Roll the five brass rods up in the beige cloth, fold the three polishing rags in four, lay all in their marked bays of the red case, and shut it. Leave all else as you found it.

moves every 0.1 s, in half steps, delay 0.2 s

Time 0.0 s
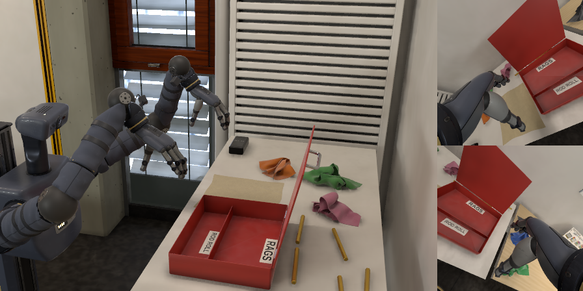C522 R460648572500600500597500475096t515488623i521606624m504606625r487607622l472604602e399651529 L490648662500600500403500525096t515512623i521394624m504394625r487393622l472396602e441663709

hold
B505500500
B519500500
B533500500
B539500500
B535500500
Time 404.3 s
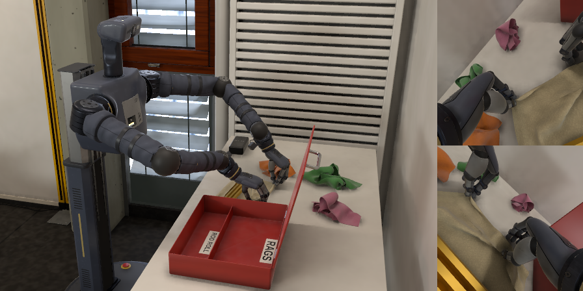C522 R536731680520598498597480489025t515527624i521567625m504566626r488567622l472569609e457663620 L558729715494600503412493548000t514462625i521450625m504449625r487453622l473452609e503651792

R524508489 L508506498
R524508489 L507506500498500497500
R521510488 L507504500498500497500
R517510490t499502499 L506504499498500497500
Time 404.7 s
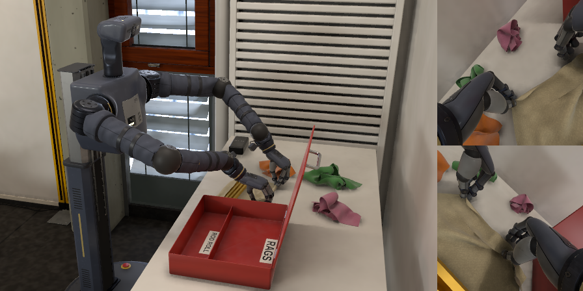C522 R540731678520598498597480489026t515526625i521567625m504566626r488567622l472569609e458663622 L560729715497600501412497548000t514462625i521450625m504449625r487453622l473452609e503652792

R514508492 L506502499
hold
R505508497
Rt498501500
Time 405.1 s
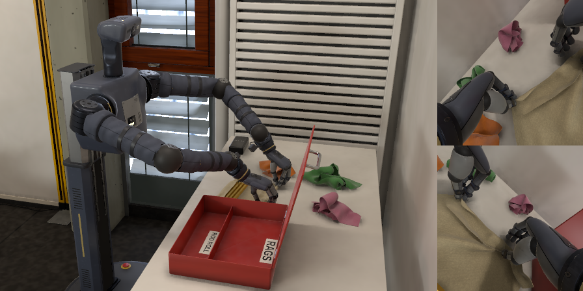C522 R544731677520598498597480489024t515527625i521567625m504566626r488567622l472569609e458662623 L561730715499600500412499548000t514462625i521450625m504449625r487453622l473452609e503652793

hold
L502502499
Rt499502500
L503504498
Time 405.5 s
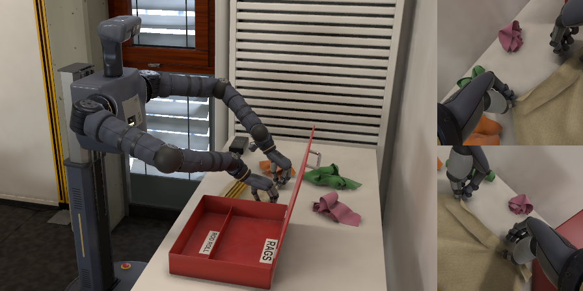C522 R544731677520598498597479489025t515527624i521567625m504566626r488567622l472569609e458663623 L561730715499600500412499548000t514462625i521450625m504449625r487453622l473452609e503652793

hold
hold
hold
hold
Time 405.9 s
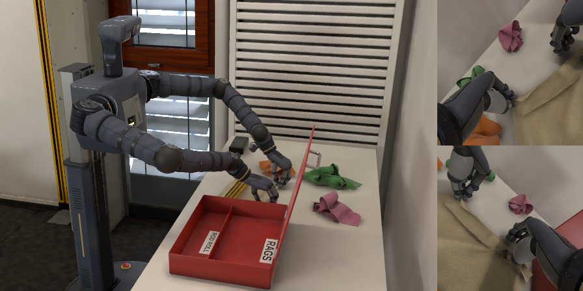C522 R544731677520598498597479489024t515527625i521567625m504566626r488567622l472569609e458663623 L561730715499600500412499548000t514462625i521450625m504449625r487453622l473452609e503653792

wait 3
R502504496 Lt502483494i499510496r500499500l500499500
R502502496 Lt502490496i499504498m500499499r500494501l499495500
R502496499t499501499 L502500499t501502499i500492501m500491500r500490500l498489501
R502490499 Lt501509500i499491499m500487500r499480502l499484500
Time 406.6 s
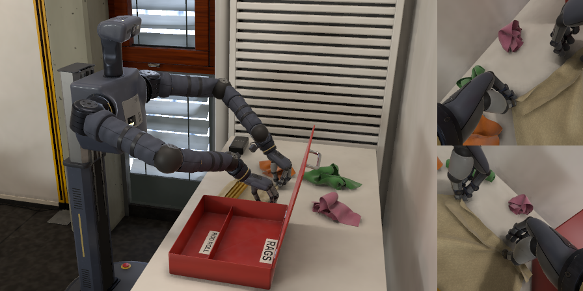C522 R544731676520598498597480489024t515528625i521567625m504566626r488567622l472569609e458662623 L561730715499600500412499548000t514462625i522450625m504449625r487453622l473451609e503653792

R500488500 L500498500t501511500i499485500m500487500r500485500
R498490501t501499501 Li500488500m500492500r500491499l501493499
L500498500t500504500i500493500m500497500l501495500
Lt500501500
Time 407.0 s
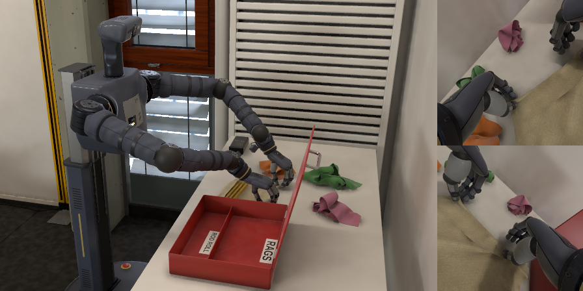C522 R544729676521598498597479489023t514529624i521567625m504566626r488567622l472569609e458661622 L562730715499600500412499548014t515468625i521442625m504437625r487436623l472437610e503653792

hold
hold
hold
hold
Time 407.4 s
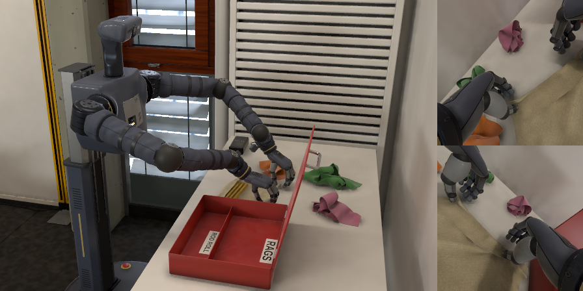C522 R544729676521598498597479489024t515528625i521567625m504566626r488567622l472569609e458661622 L562730715499600500412499548022t515472624i521435625m504434625r487434621l473432610e503652792

hold
L498498501
hold
L498498501
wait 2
R498490501499502503500t500504500i500496500m500496500r500496500l500496500 L500492500
R497478502500502504500t500507498i500497499m500498499 L500482500
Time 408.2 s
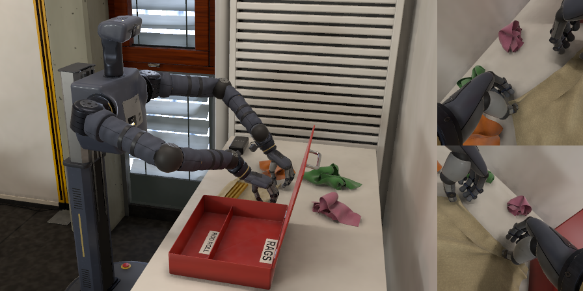C522 R544729676521598498597479489024t515528625i521567625m504566626r488567622l472569609e458661622 L561730715499600500412499548022t515472624i521435625m504434625r487434621l473432610e503652793

R490466506501502506500t502519494i499491497m500495498 L498474501
R482464508500506509500t500505499i500498500m500498500 L495468503e499480510
R475472512502508512500t501511497i500494499m500496499 L494466506499500498500e498478513
R467482519503510514500t502515493i500491497m500495498 L493468508
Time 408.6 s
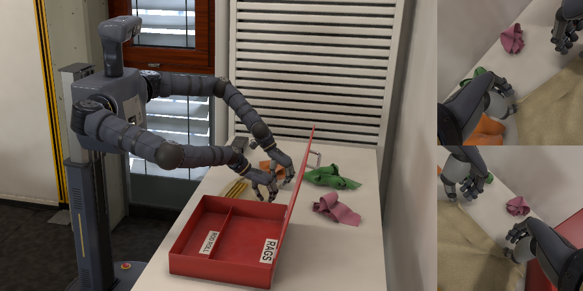C522 R543724677518598498598482487012t515535623i521562624m504563625r488563622l472565609e459658622 L561726715499600500412499548022t515472624i521435625m504434625r487434621l473432610e503651793

R452492525504512519500t499491502i500502501m500501500 L489470518498500497500
R440496532505514520500 L485468522497500495500
R429496536505516520500t499485505e501508506 L479470528498500497500
R422496537505516520500m500501501e502508508 L478472531498500497500
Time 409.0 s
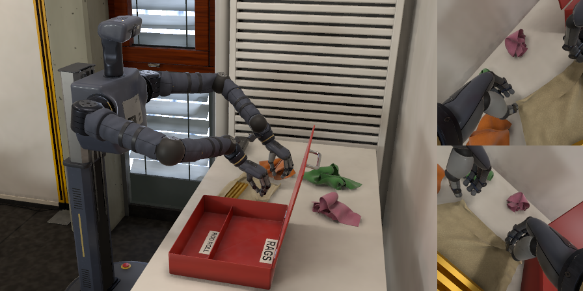C522 R535720681507600500598494479000t516546620i521557623m504559623r488563622l472565609e460655622 L560719717501600499412502548022t515472624i521435625m504434625r487434621l473432610e501647798

R428500535505514520500 L477476529498500497500
R437500531505514520500 L475484526498500497500
R444504527505512518500 L473490522499498498500
R451508523505508513500 L471494519
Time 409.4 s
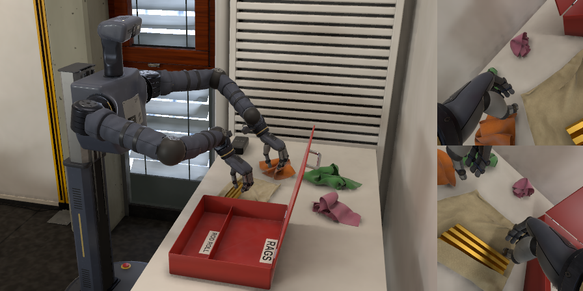C522 R518719689492600504594509468016t515531624i521562625m504562625r488563622l472565609e461656624 L555713724505600497412505548022t515472624i521435625m504434625r487434621l473432610e497645807

R458512519503506510500 L468496516500496500500
R463514516503506510500 L468496516
R472514511503506510500 L473498513500498500500
R482510505 L482500508500498500500
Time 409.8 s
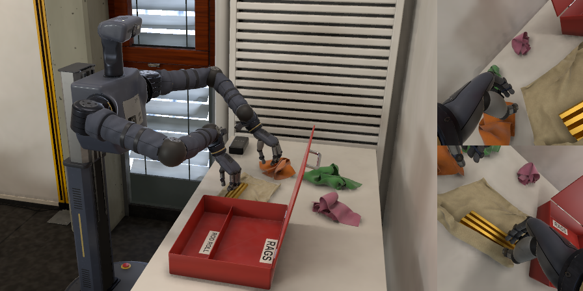C522 R507721694482598508590520462016t515531625i521562625m504562625r488563622l472565609e461658626 L549711728506600497411507546022t515472624i521435625m504434625r487434621l473432610e493644813

R492506502502502503500 L490500503
R498502501
hold
hold
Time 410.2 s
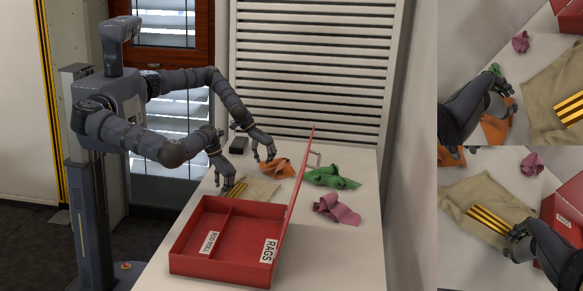C522 R502723696478597511588525459016t515531625i521562625m504562625r488563622l472565609e461660626 L545711730506600497411507545022t515472624i521435625m504434625r487434621l473432610e491645816

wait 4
R502500499
hold
hold
hold
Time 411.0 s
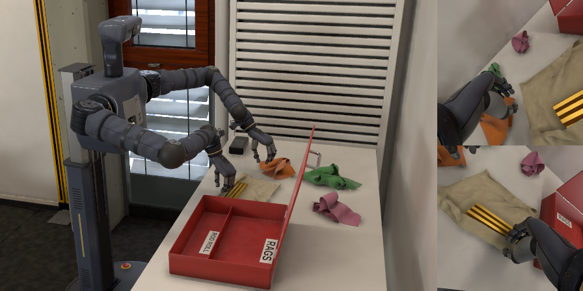C522 R503723696478597511588525459016t515531625i521562625m504562625r488563622l472565609e461660627 L545711730506600497411507545022t515472624i521435625m504434625r487434621l473432610e491645816

R498502501
R498506501
R497510499
R499514498
R500516500
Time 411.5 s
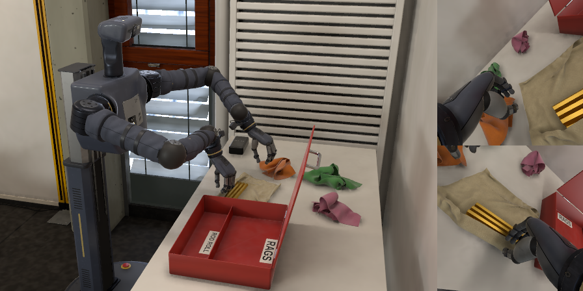C522 R502724697478597511588525459016t515531625i521562625m504562625r488563622l472565609e461660627 L545711730506600497411507545022t515472624i521435625m504434625r487434621l473432610e491645816

R498514501
R498512501
R500508500
hold
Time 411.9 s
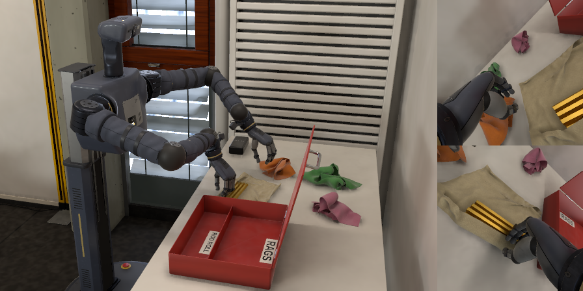C522 R502727696477597511588525459016t515531625i521562625m504562625r488563622l472565609e461662627 L545711730506600497411507545022t515472624i521435625m504434625r487434621l473432610e491645816

hold
R494502501
R490502503
R489502504i500502501
R485502506
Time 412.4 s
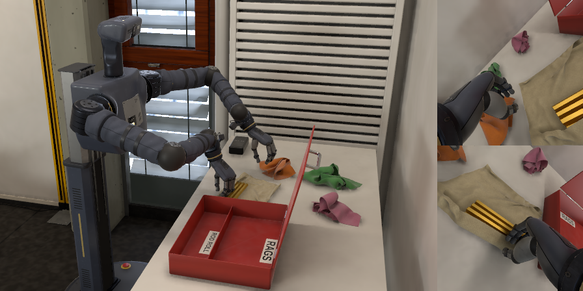C522 R502728697478597511588525459016t515531625i521561625m504562625r488563622l472565609e460662627 L545711730506600497411507545022t515472624i521435625m504434625r487434621l473432610e491645816

R485502506
R487502505i500501500
R487502505
R489502504i500499499
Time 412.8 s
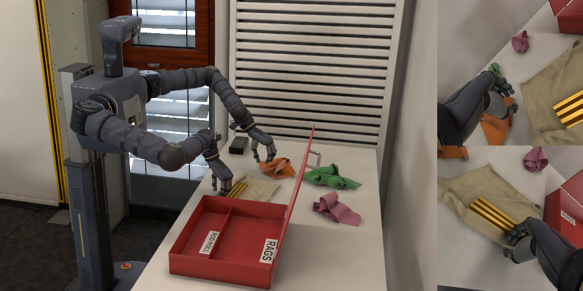C522 R499728698478597511588525459017t515531625i521563626m504562625r488563622l472565609e460663627 L545711730506600497411507545022t515472624i521435625m504434625r487434621l473432610e491645816

R491504505
R491506505500500500500
R490508506
R489510504i500499500
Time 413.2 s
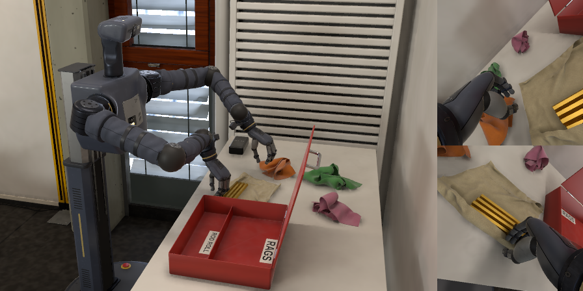C522 R497728699478597511588525459017t515531625i521563625m504562625r488563622l472565609e460663627 L545711730506600497411507545022t515472624i521435625m504434625r487434621l473432610e491645816

R489512504
R490512503
R489514504
R487516505m500502501
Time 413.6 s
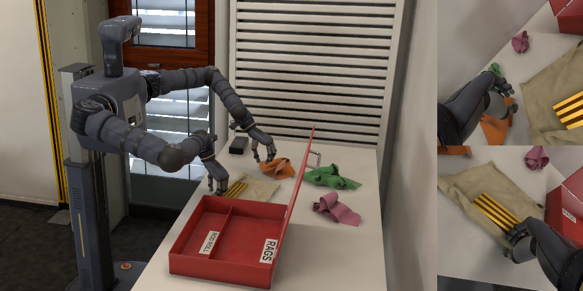C522 R496729699479597511588524459016t515531625i521563625m504561625r488563622l472565609e460664628 L545711730506600497411507545022t515472624i521435625m504434625r487434621l473432610e491645816

R482516505
R481516506m500503502
R481516506
R481514506i500499501m500504502
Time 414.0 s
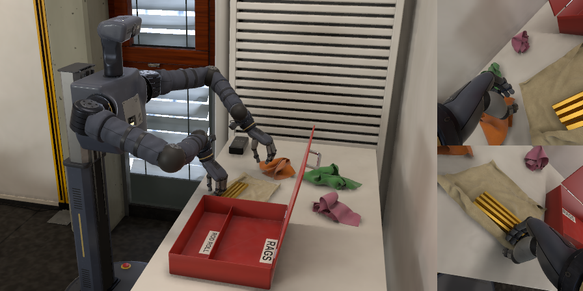C522 R495730700480597510588523459016t515531625i521563625m504561624r488563622l472565609e460664628 L544711730506600497411507545022t515472624i521435625m504434625r487434621l473432610e491645816

R478514506
R476516507m499504502
R476516507i500497500
R476514507e495518503
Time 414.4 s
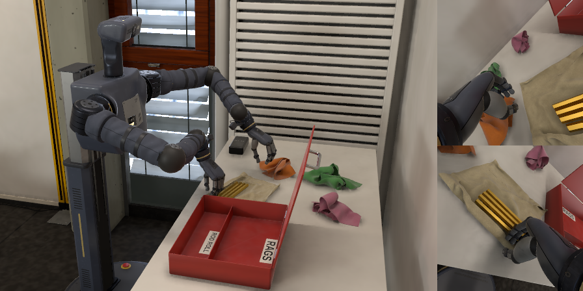C522 R492730701480597510588523459016t515531625i521564626m504561625r488563622l472565609e460665629 L544711730506600497411507545022t515472624i521435625m504434625r487434621l473432610e491645816

R480514505i500497499m500504501
R482514505i500497499
hold
hold
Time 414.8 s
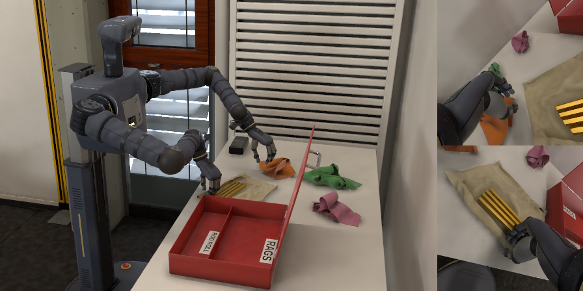C522 R489730703480597511588523459016t515531625i521563626m504562626r488563622l472565609e460666629 L544711730506600497411507545022t515472624i521435625m504434625r487434621l473432610e491645816

Rm500503500
hold
hold
Rm500502501
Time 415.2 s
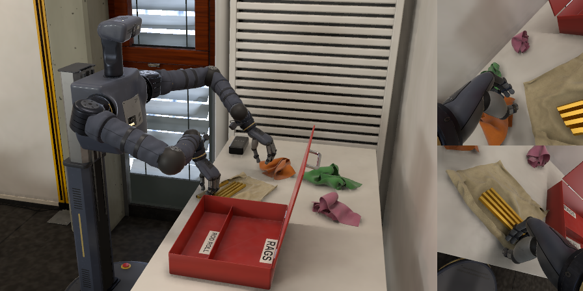C522 R488730703479597511588523459016t515531625i521562625m504563626r488563622l472565609e460667629 L544711730506600497411507545022t515472624i521435625m504434625r487434621l473432610e491645816

hold
hold
R494508501i500499500
R494506501m500502500
R496502500
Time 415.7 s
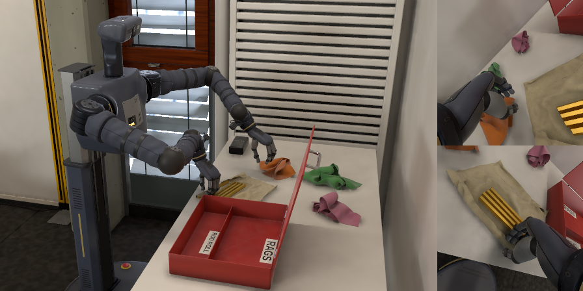C522 R488730703479597511588523459016t515531625i521562625m504563626r488563622l472565609e460667629 L545711730506600497411507545022t515472624i521435625m504434625r487434621l473432610e491645816

R497494499m500501500
R499488498500500500500
R503480498499500498500m500499500
R510474494497500495500m500498500
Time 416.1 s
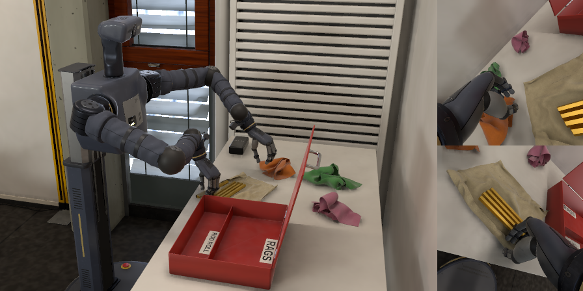C522 R487729703478597511588524459017t515531625i521562625m504564626r488563622l472565609e460666629 L545711730506600497411507545022t515472624i521435625m504434625r487434621l473432610e491645816

R516470491495500491500i500501500
R519474485495498491500
R525478479497496490500
R534484467496496489500
